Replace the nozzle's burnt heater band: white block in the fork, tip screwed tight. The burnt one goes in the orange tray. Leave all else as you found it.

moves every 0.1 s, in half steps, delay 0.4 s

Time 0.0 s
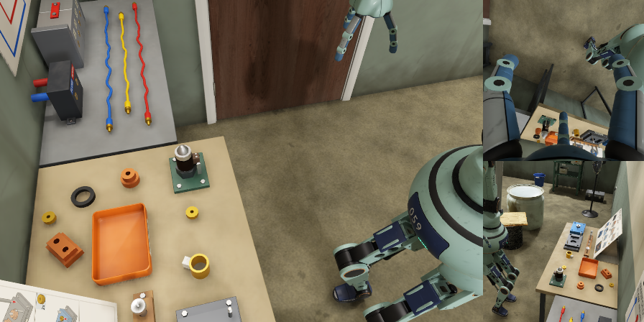C552 R575642451500600500521500402142t500418647i571541647m429541647e603536381

hold
B505500500
B518500500
B534500500
B544500500
B545500500
B537500499
B520500499
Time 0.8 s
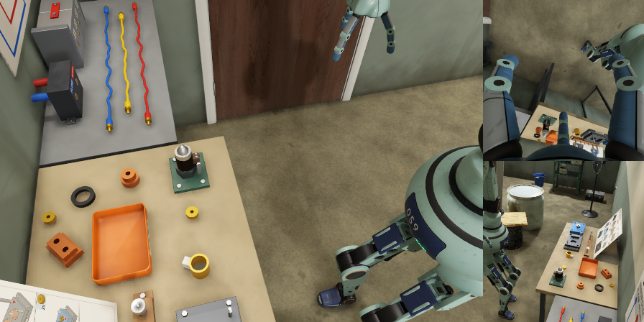C552 R566642449500600500521500402142t500418647i571541647m429541647e596536380

hold
hold
hold
hold
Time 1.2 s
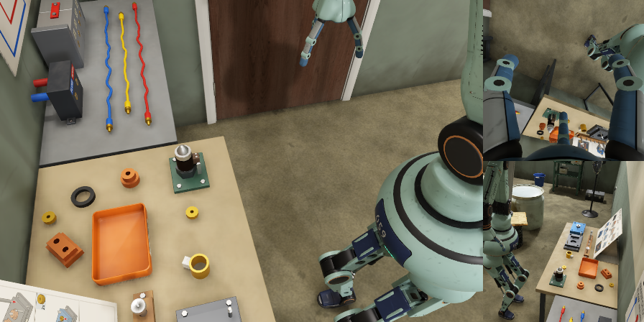C552 R551642446501600500521500402142t500418647i571541647m429541647e581536377

hold
hold
hold
hold
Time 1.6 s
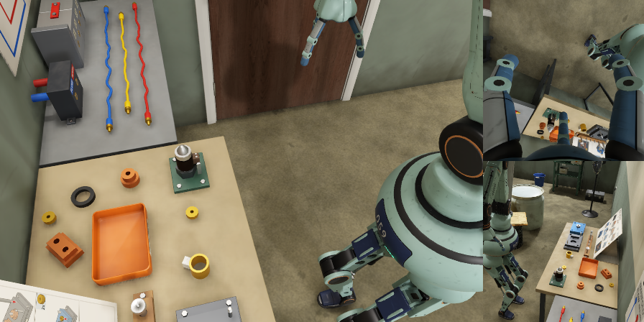C552 R553642447500600500521500402142t500418647i571541647m429541647e582536377

hold
R483504489500504500500t500505500i495497500m505497500
R464508478500514500500t500512500i490494500m510494500
R446510465500544500500i490494500m510494500
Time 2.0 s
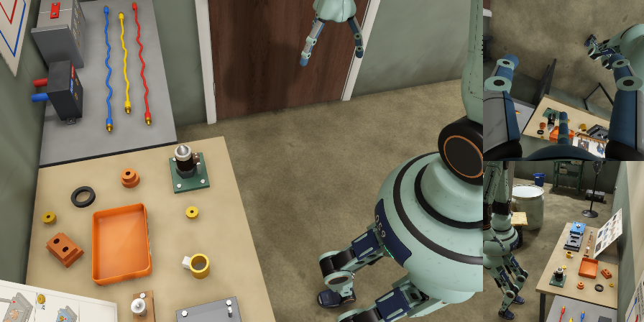C552 R553642447500600500521500402142t500418647i571541647m429541647e581536377

R433512456500572500500t500510499i491495499m509495499
R431514455500592500500t500506500i491495500m509495500
R435514459499602502500t500505500i490495500m510495500
R438512463499606502500t500505500i490494500m510494500
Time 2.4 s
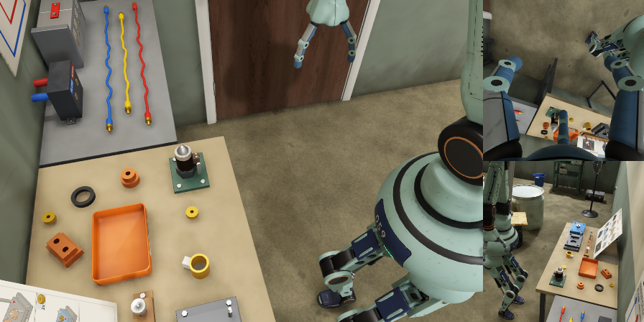C552 R544644441500600500498500400124t500429647i561535647m439535647e579536375

R439510461499608502500t500507500i490494500m510494500
R439512461499606502500t500508500i490494500m510494500
R437512460500608500500t500508500i490494500m510494500
R437512460500608500500t500508500i490494500m510494500
